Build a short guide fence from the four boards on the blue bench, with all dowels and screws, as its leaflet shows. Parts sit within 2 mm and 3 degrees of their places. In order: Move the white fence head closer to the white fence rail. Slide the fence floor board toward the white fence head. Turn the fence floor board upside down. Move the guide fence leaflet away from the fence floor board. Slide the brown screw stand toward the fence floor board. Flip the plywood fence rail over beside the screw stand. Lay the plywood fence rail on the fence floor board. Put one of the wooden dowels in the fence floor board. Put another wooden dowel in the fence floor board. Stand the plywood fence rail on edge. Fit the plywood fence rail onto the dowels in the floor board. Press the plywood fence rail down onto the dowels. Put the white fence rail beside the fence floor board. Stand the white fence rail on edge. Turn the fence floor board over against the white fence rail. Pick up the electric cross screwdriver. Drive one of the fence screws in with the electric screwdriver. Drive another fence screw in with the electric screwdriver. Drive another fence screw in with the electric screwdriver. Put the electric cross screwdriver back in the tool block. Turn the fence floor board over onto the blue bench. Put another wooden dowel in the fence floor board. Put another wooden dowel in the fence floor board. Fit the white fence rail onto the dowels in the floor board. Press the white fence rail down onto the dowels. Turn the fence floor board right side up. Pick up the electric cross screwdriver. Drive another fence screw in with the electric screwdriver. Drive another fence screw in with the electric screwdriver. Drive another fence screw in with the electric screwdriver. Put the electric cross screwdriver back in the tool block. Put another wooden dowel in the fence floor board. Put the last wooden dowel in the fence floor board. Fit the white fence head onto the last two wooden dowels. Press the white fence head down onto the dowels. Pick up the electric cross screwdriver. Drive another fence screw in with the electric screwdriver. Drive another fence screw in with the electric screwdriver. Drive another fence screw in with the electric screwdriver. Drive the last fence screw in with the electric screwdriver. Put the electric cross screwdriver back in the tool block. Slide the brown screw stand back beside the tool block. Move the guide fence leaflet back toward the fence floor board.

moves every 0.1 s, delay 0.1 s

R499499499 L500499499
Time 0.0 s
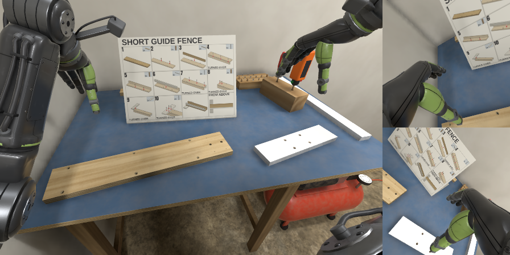C539 R567548356500600499454500589096t515488623i521606624m504606625r487607622l472604602e615552297 L436557351500600500546500411096t515512623i521394624m504394625r487393622l472396602e425565282

R499497499 L500497499
R500493499e500496500 L499494499e501495500
R500489498e500492501 L499489498e500490500
R499484498e500488501 L499484498e500485500
R499480499e500483501 L499480498e501481500
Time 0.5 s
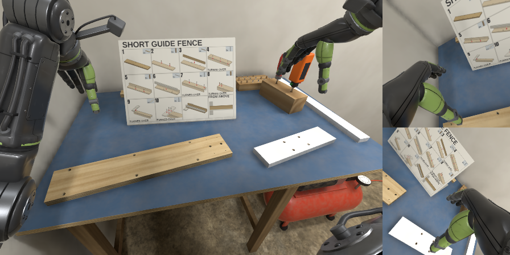C539 R567548356499600499454501589096t515488623i521606624m504606625r487607622l472604602e615552297 L436557351500600500546500411096t515512623i521394624m504394625r487393622l472396602e425565282

R500475499e500478500 L500476499e501477500
R500473499e500474499 L500473499e502474501
R499473498e500475499 L500473499e502475501
R499476498e500479500 L500477498e501478501
R500480499e500483500 L499481498e501481500
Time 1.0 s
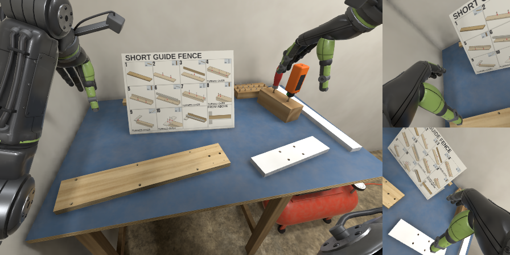C539 R567546356500600499454501589096t515488623i521606624m504606625r487607622l472604602e615550296 L436556351500600500546500411096t515512623i521394624m504394625r487393622l472396602e425563283

R500480499e500482500 L499480499e501481500
R499479498e500482500 L500479499e501480500
R499480498e500483500 L500480498e501481500
R500479498e500481500 L499479498e501480500
R500479499e500481500 L499479498e501480500
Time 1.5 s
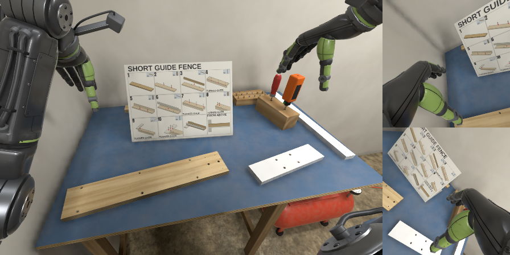C539 R567546356500600499454501589096t515488623i521606624m504606625r487607622l472604602e615551296 L436556351500600500546500411096t515512623i521394624m504394625r487393622l472396602e425564282

R499477499e500480500 L499478499e501479500
R499477498e500480501 L500477499e501478500
R499477498e500480501 L500477498e501477500
R500477498e500480501 L500477498e501478500
R500476498e500478500 L499477498e501477500
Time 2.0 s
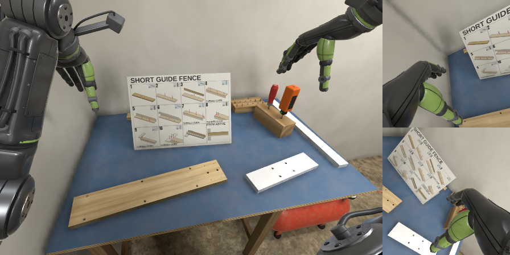C539 R567547356499600499454501589096t515488623i521606624m504606625r487607622l472604602e615551296 L436556351500600500546500411096t515512623i521394624m504394625r487393622l472396602e425565282

R499475498e500478500 L499476498e501477500
R499476499e500478501 L499476498e501477500
R499477499e500479501 L500476499e501477500
R500476498e500479500 L500477499e501477500
R500477498e500480500 L500478498e501478500
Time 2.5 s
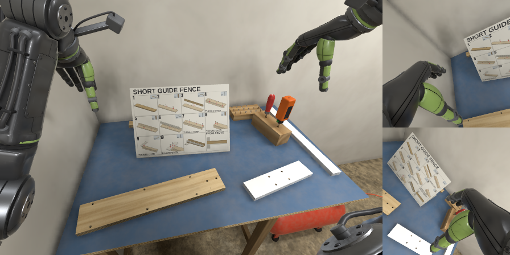C539 R567547356500600499454501589096t515488623i521606624m504606625r487607622l472604602e615551296 L436556351500600500546500411096t515512623i521394624m504394625r487393622l472396602e425565282

R499479498e500482501 L499480498e501480500
R499483498e499487502 L499483498e500483500
R499488498e499491502 L499488498e500488500
R499493499 L500492498
R500496498 L500496498
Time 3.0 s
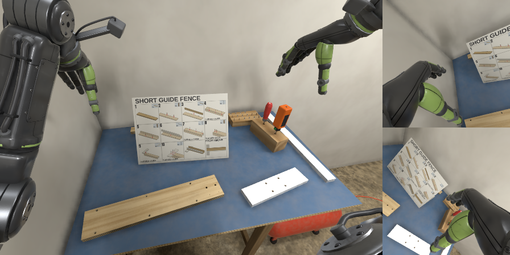C539 R567549356500600499454501589096t515488623i521606624m504606625r487607622l472604602e615553297 L436558350500600500546500411096t515512623i521394624m504394625r487393622l472396602e425565282

hold
R500497498
hold
hold
R501512498t500505501i500495501m500495500r500495500l500497502
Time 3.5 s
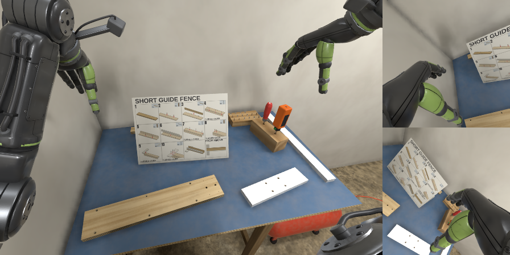C539 R567548356499600499454501589096t515488623i521606624m504606625r487607622l472604602e615552297 L436557350500600500546500411096t515512623i521394624m504394625r487393622l472396602e425565282

R503526498
R505539498500501500500m500495500r500495500l500497502
R507546498t500510502i500495501m500499500e491555500
R506550498500501499500t500501500i500499500m500499500e496547487
R507550497500501499500t500499500e500540477
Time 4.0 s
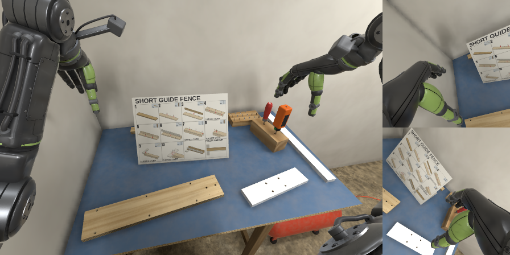C539 R570567356499600499455500589089t515496625i521599626m504601625r488601622l472601604e611573299 L436557350500600500546500411096t515512623i521394624m504394625r487393622l472396602e425565282

R507550497501501500500e497540475
R507550498501501500500i500501500
R507550498500501500500i500501500
R507550498500501499500
R507550498500501499500
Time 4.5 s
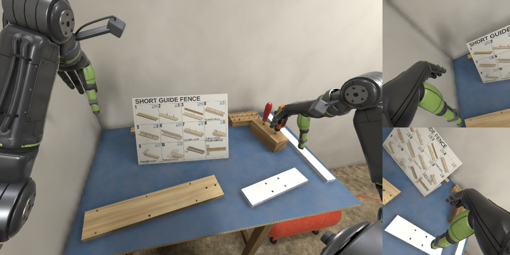C539 R574596355499600500457500590093t515493624i521600625m504601625r488601622l472601604e609596286 L436558350500600500546500411096t515512623i521394624m504394625r487393622l472396602e425565282

R506550498500501500500
R506550498500501500500
R507550498
R507550498501502500500
R507551499
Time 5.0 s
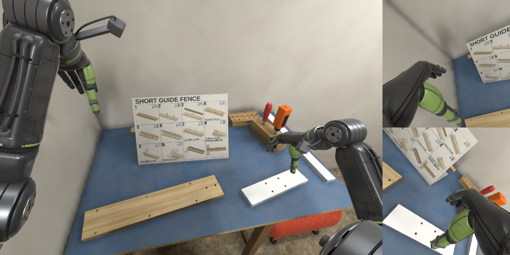C539 R578624355500600499459500591093t515493624i521600625m504601625r488601622l472601604e602611272 L436557350500600500546500411096t515512623i521394624m504394625r487393622l472396602e425565282

R507551499
R507548498500501500500
R506539498
R504527498501501499500
R502513499
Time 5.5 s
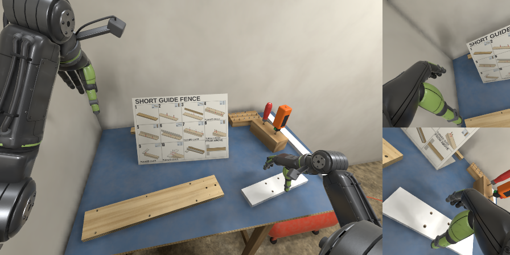C539 R582649354500600499461500592093t515493624i521600625m504601625r488601622l472601604e596618261 L436557351500600500546500411096t515512623i521394624m504394625r487393622l472396602e425565282

hold
R499499499
hold
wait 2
R500497498
R499496498
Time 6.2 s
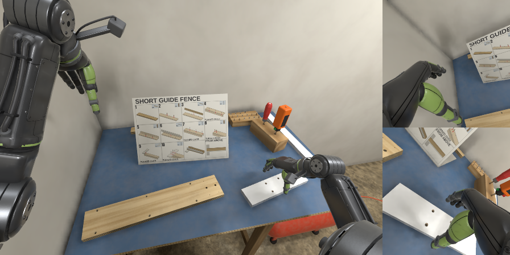C539 R582652354500600500461500592093t515493624i521600625m504601625r488601622l472601604e595619260 L436557351500600500546500411096t515512623i521394624m504394625r487393622l472396602e425565282

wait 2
R500498499
hold
R500501498
R501507498
R502512497
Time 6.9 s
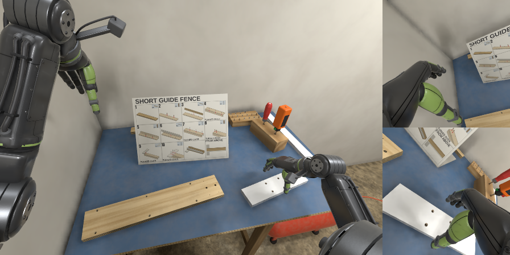C539 R582651354500600500461500592093t515493624i521600625m504601625r488601622l472601604e595619260 L436557351500600500546500411096t515512623i521394624m504394625r487393622l472396602e425565282

R503513497
R502511498
R501509499
R500507499
R499506499
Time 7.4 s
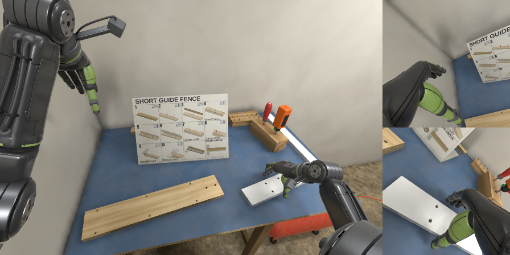C539 R583658353500600500461500592093t515493624i521600625m504601625r488601622l472601604e593620259 L436557351500600500546500411096t515512623i521394624m504394625r487393622l472396602e425565282

R499504499
hold
hold
hold
Rt500505500i500495500m500495500r500495500l500496502
hold
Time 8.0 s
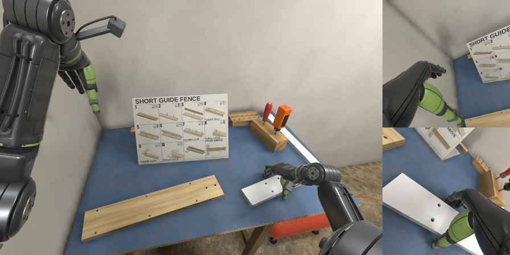C539 R583660353500600500461500592093t515493624i521600625m504601625r488601622l472601604e593621258 L436557351500600500546500411096t515512623i521394624m504394625r487393622l472396602e425565282

Ri500495500m500495500r500495500
Rt500504500i500496500m500495500r500495500l501497502
Rt500505500i500495500m500495500r500495500l501497501
Ri500495500m500495500r500495500l500496502
Rt500504500i500495500m500495500r500495500l500495502
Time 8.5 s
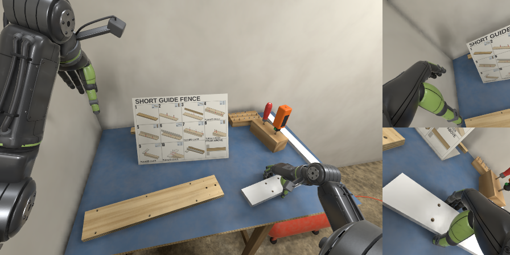C539 R583660353500600500461500592076t515501625i521591625m504592625r488592622l473593608e593621258 L436557351500600500546500411096t515512623i521394624m504394625r487393622l472396602e425565282

Rt500504500i500495500m500495500r500495500l500494501
Rt500504500i500495500m500495500r500495500l500495501
Rt500504500i500495500m500495500r500495500l500496500
Rt500501500i500499500m499500500r500495500l500497500
Rt501523499i500490500m500495500r500498500
Rt503548490i499477497m500489498r500495500l500499500
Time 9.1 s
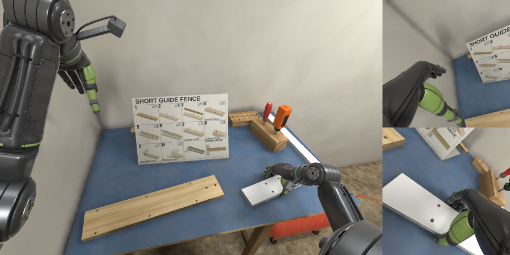C539 R583660353500600500461500592068t515504624i521586625m504586625r488585622l473585609e593621258 L436557351500600500546500411096t515512623i521394624m504394625r487393622l472396602e425565282

Rt506565476i499466493m501482496r500492499
Rt505562476
Rt505562474i500463491m501479495r501491499l500497500
Rr501490499
hold
hold
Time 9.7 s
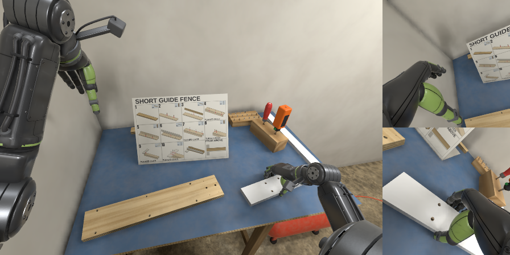C539 R583660353500600500461500592063t516508625i521586625m504586625r488586622l473581609e593620258 L436557351500600500546500411096t515512623i521394624m504394625r487393622l472396602e425565282

R503498500500505500500
R506497501500510500500
R508495502501514501500
R509493502501517500500
R511493503501519500500
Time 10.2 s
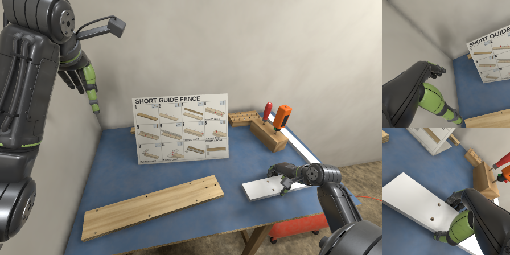C539 R586660354500600500474500596063t516508625i521586625m504586625r488586621l473581609e591622258 L436557351500600500546500411096t515512623i521394624m504394625r487393622l472396602e425565282

R511493503500520500500
R511493503500519500500
R511493503500519500500
R511494502500519500500
R511494503500519499500
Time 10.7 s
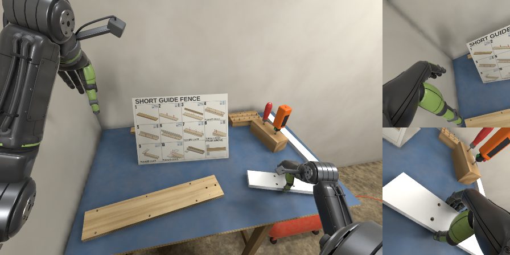C539 R592657356500600500513500599063t516508625i521586625m504586625r488586621l473581609e585626259 L436557351500600500546500411096t515512623i521394624m504394625r487393622l472396602e425565282

R511494503500519499500
R511495503500519500500
R511495502501519500500
R511495502500519500500
R511496503500519500500
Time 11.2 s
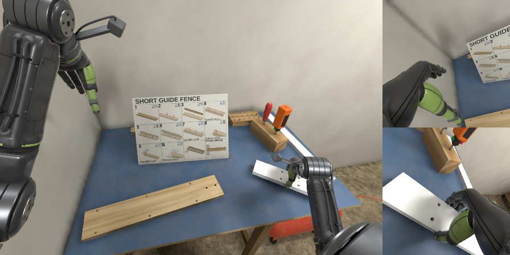C539 R599655358500600500547500588063t516508625i521586625m504586625r488586621l473581609e578629264 L436557351500600500546500411096t515512623i521394624m504394625r487393622l472396602e425565282

R511496503500519500500t504562475
R511497502500519499500
R512497502500519499500
R511497503500518500500
R511497503500519500500
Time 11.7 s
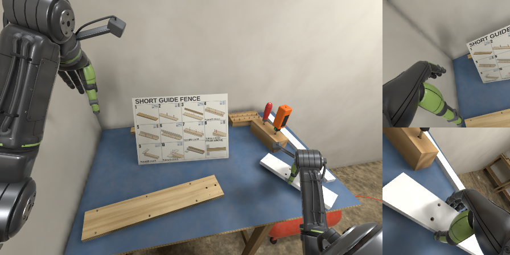C539 R605655361500600500576500566063t516508625i521586625m504586625r488586621l473581609e572630272 L436557350500600500546500411096t515512623i521394624m504394625r487393622l472396602e425565282

R512497502500519500500
R512498502500519500500
R512497503500519499500
R511498503500518499500
R510501502500517500500
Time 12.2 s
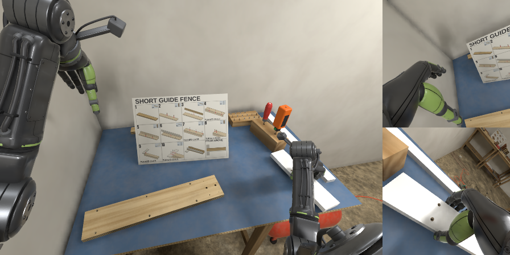C539 R611655363500600500594500535063t516508625i521586625m504586625r488586621l473581609e567628283 L436557350500600500546500411096t515512623i521394624m504394625r487393622l472396602e425565282

R508505501500514500500t503562475
R505508500500508500500
R502510499
R500506499
hold
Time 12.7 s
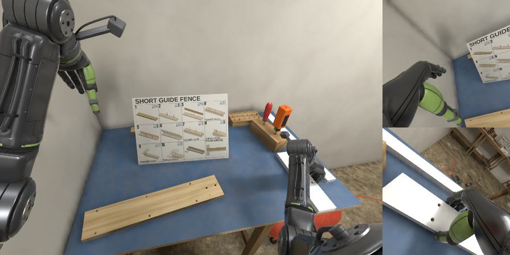C539 R615660363500600499598500519063t515508625i521585625m504586625r488586621l473581609e566627288 L436557350500600500546500411096t515512623i521394624m504394625r487393622l472396602e425565282

hold
R499498499t502550485i499472495m500484497r501493500
Rt500518499i500490500m500495500r500498500
Rt500499500i500501500m500501500r500501500l500501500
Rt500497500i500503500m500503500r500503500l500504500
Rt500496499i500505500m500505500r500505500l500505500
Rt500484498i500516500m500517500r500516500l500514497
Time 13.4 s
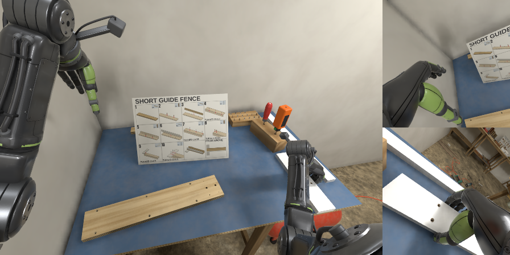C539 R614660364500600499598500519068t515504625i521587625m504587625r488587622l473582609e565627288 L436557350500600500546500411096t515512623i521394624m504394625r487393622l472396602e425565282

Rt500486498i500512500m500513500r500513500l500512497
Rt500493499i500506499m500506499r500505500l500509497
R500498498t500503501i500495500m500496500r500497500
R500490498t500505501i500500499
R499480498t500504501i500503498m500497500
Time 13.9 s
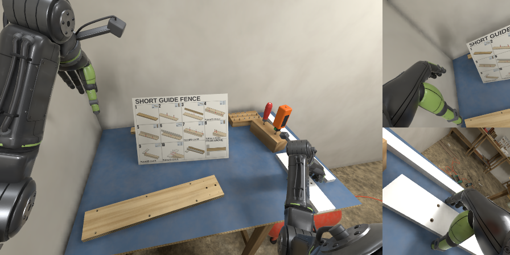C539 R615660364500600499598500519090t515493623i521596627m504599625r488599622l473595607e566627288 L436557350500600500546500411096t515512623i521394624m504394625r487393622l472396602e425565282

R499466499i500505498
R499457498i500505498
R500458498i500505498
R500465499i500505498
R500480499500499500500i500505498
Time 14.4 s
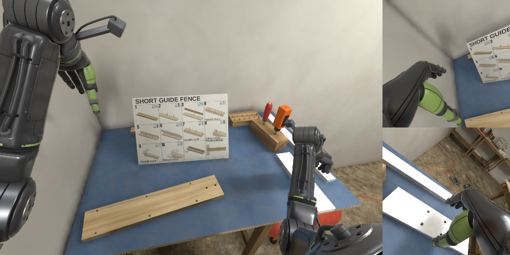C539 R615643364500600500598500519084t515497624i521594627m504596625r488597622l473594607e567624292 L436557350500600500546500411096t515512623i521394624m504394625r487393622l472396602e425565282

R500492499500495500500i500504498
R499499498500479500500i500504498
R499499498500463500500i501504498e520506473
R499499498500459500500i501504498
R500498498501464499500i501504498
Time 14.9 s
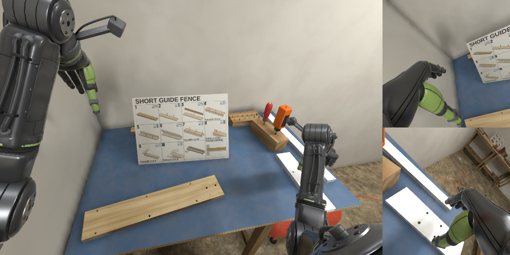C539 R615638363500600499588500547084t515497624i521594627m504596625r488597622l473595607e573625288 L436558350500600500546500411096t515512623i521394624m504394625r487393622l472396602e425565282

R500498499501479500500i500504498
R499498499501493500500i500505498
Ri500505498
R499499499i500505498
Ri500504498
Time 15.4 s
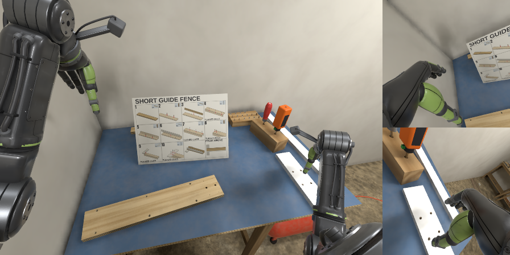C539 R614638364500600500568500574084t515497624i521595627m504596625r488597622l473595607e578625282 L436557351500600500546500411096t515512623i521394624m504394625r487393622l472396602e425565282

Ri500504498
R500499498i500504498
R500500498i500504498
Ri500504498
Ri500504498
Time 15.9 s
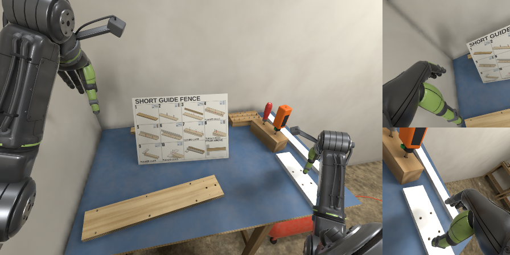C539 R615638364500600500568500573084t515497624i521594627m504596625r488597622l473595607e578625282 L436557350500600500546500411096t515512623i521394624m504394625r487393622l472396602e425565282

Ri501504498
Ri501505498
Ri501505498 B499497498
Ri500505498 B495488493
Ri500504498 B489476485
Ri500504498 B484465478
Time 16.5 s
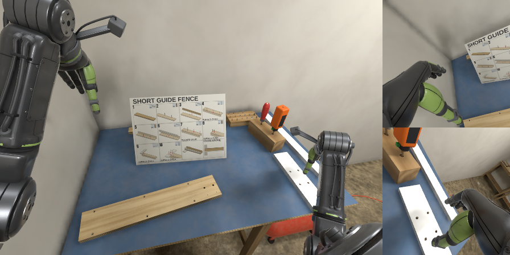C539 R616637364501600500568499573084t515497624i521595627m504596625r488597622l473596607e579625282 L436558351500600500546500411096t515512623i521394624m504394625r487393622l472396602e426565282

Ri500504498 B481457473
Ri500504498 B479453470
Ri500504498 B479453470
Ri500504498 B481458473
Ri500504498 B484466479
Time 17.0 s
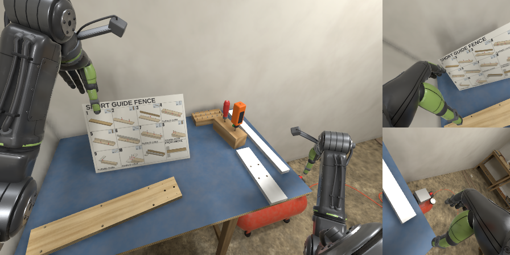C539 R614639363500600500568500573084t515497624i521594627m504596625r488597622l473596607e573625282 L436557350499600500546500411096t515512623i521394624m504394625r487393622l472396602e421565281

Ri500504498 B489477485
Ri500505498 B495489493
Ri501505498
Ri501505498
Ri501504498
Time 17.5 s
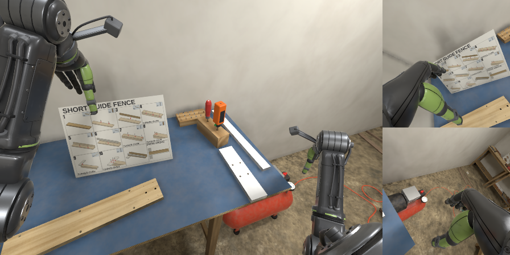C539 R613638364500600500568499574084t515497624i521595627m504596625r488597622l473596607e577625282 L434557350500600500546500411096t515512623i521394624m504394625r487393622l472396602e424565282

Ri500504498
Ri500504498
Ri500504498
Ri500504498
Ri500504498
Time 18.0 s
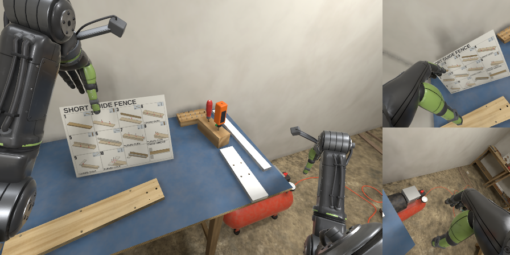C539 R615638364500600500568500573084t515497624i521594627m504596625r488597622l473596607e577625282 L436557350499600500546500411096t515512623i521394624m504394625r487393622l472396602e425565282

Ri500504498
Ri500504498
Ri500505498 L499501499
Ri500505498 L494508499501499500500
Ri500505498 L485520500502498500500
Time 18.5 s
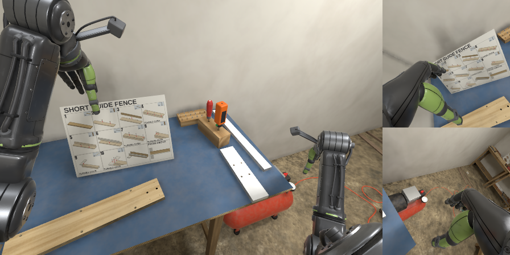C539 R615638364500600500568500573084t515497624i521594627m504596625r488597622l473596607e578625282 L436558351500600500546500411096t515512623i521394624m504394625r487393622l472396602e425565282

Ri501504498 L476533500502497499500e482526489
Ri501504498 L471545497502497499500e475534482
Ri500504498 L469556493502497500500e473541476
Ri500504498 L470564487502497501500e474546469
Ri500504498 L474569481e474547462
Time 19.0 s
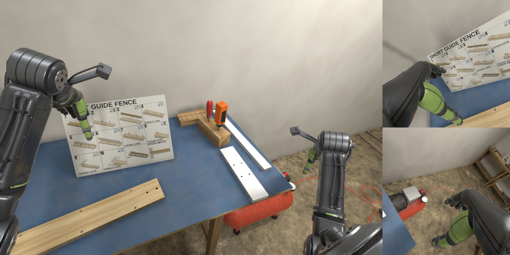C539 R615638364500600500568500573084t515497624i521595627m504596625r488597622l473596607e578625282 L422581350499600504551503414096t515512623i521394624m504394625r487393622l472396602e415581274

Ri500504498 L479571474e476545456
Ri500504498 L485571469499502500500e479541452
Ri500504498 L491565465498503500500e482533452
Ri501505498 L496557464498503499500e485526455
Ri501505498 L500546467498503499500e489520461
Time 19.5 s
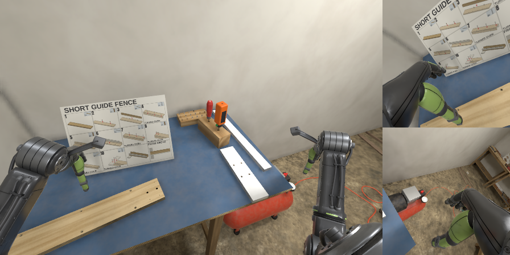C539 R615638364500600500568500573084t515497624i521594627m504596625r488597622l473596607e578625282 L413619335499600503549503413096t515512623i521394624m504394625r487393622l472396602e402604250

Ri500505498 L503535473498503499500e493513471
Ri500504498 L503522481498502499500e495507481
Ri500504498 L501510490
Ri500504498
Ri500504498
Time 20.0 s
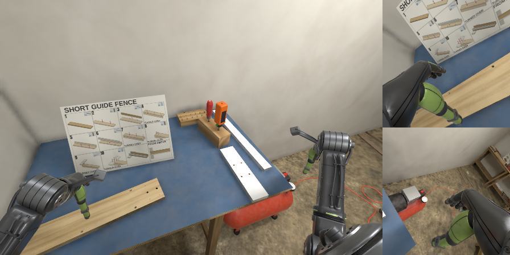C539 R615638364500600500568500573084t515497624i521595627m504596625r488597622l473596607e578625282 L415633325500600500546500411096t515512623i521394624m504394625r487393622l472396602e399610236

Ri500504498
Ri500504498
Ri501504498
Ri501504498
Ri501505498 L500498498
Ri500505498
Ri500505498 L499498498
Ri500504498 L499499498
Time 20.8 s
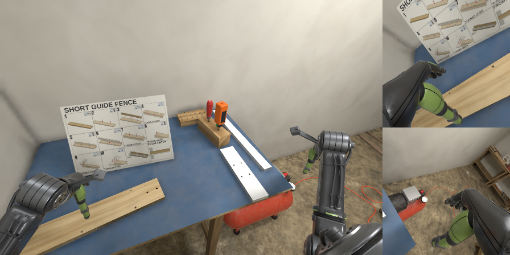C539 R615638364500600500568500573084t515497624i521595627m504596625r488597622l473596607e578625282 L414632325500600500546500411096t515512623i521394624m504394625r487393622l472396602e398610236

Ri500504498
Ri500504498
Ri500504498 Lt500503499i500496498m500498499
Ri500504498 Lt500511495i500486493m500492496r500495498l500498499
Ri500504498 Lt500518489i500481488m500485491r500489494l499493495
Ri500504498 Lt504521485i500480486m500484489r500480487l498485488
Ri500505498 Lt500514488i500486487m500484487r500484488l498483485
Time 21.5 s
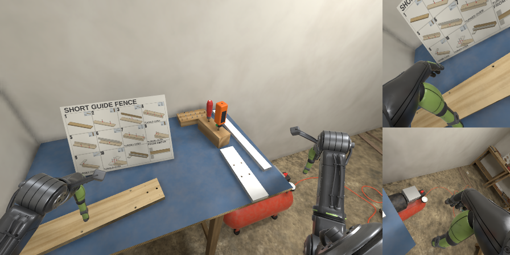C539 R615638364500600500568500573084t515497624i521594627m504596625r488597622l473596607e578625282 L414632324500600500546500411096t515526616i521381618m504383619r487386618l472392600e398610236

Ri501505498 Lt501508493m500489491r500491492l499488488
Ri501505498 Lt496503497r500494494
Ri501504498 Lt499501499l499496495
Ri500504498 L500502499t499496503i500506505m500506505r500506505l501506506
Ri500504498 L500517498t500488509i500512510m500512510r500512509l501507507
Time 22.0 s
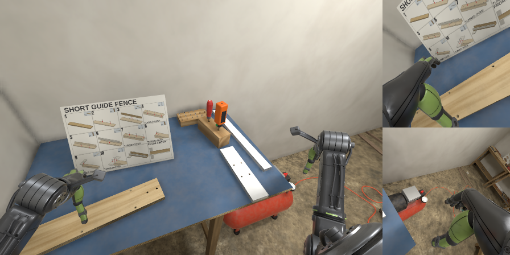C539 R615638364500600500568500573084t515497624i521595627m504596625r488597622l473596607e578625282 L414632324500600500546500411096t515536607i521371607m504370609r487370605l470378588e398610236

Ri500504498 L500534498t500488509m500512509r500512509l502511510
Ri500504498 L499542498t500489508i500512509m500512509r500510507l501505504
Ri500504498 L500540498i500505504m500506504r500504503l500503503
Ri500504498 L500524498t500496502i500505503m500505503r500503503
Ri500504498 L500507499t500497502m500502501
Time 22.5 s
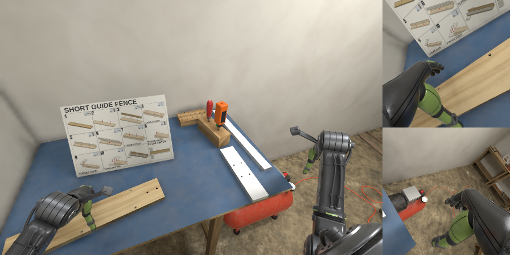C539 R615638364500600500568500573084t515497624i521594627m504596625r488597622l473596607e578625282 L414651324500600499546499411096t515522618i521385619m504386621r487385617l472388597e402615231

Ri500504498 Li500506502m500503501
Ri500505498 Lt501482505i500514505m500508502r500501500
Ri500505498 L500500498t500502499i500499500m500499500
Ri501505498 L498506497t500502499m500498499
Ri501504498 L496511496i500492497
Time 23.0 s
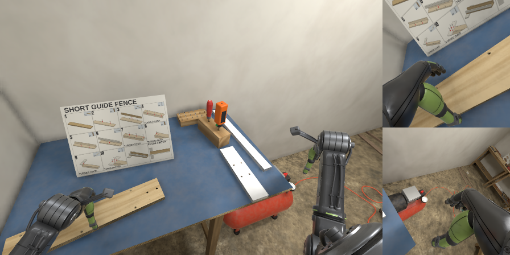C539 R615638364500600500568500573084t515497624i521595627m504596625r488597622l473596607e578625282 L414652324500600500546500411096t515513621i521393623m504390623r488387618l472391599e402616230

Ri501504498 L497512496
Ri500504498 L498510497
Ri500504498 L499509498
Ri500504498 L499507499
Ri500504498
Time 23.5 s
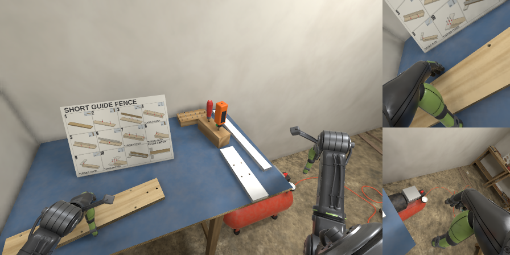C539 R615638364500600500568500573084t515497624i521594627m504596625r488597622l473596607e578625282 L413658323500600500546500411096t515519619i521387620m504387621r488387618l472391599e403617228

Ri500504498
Ri500505498 L500499498
Ri500505498
Ri500505498 Lt500496503i500505503m500504503r500505503l500508505
Ri500504498
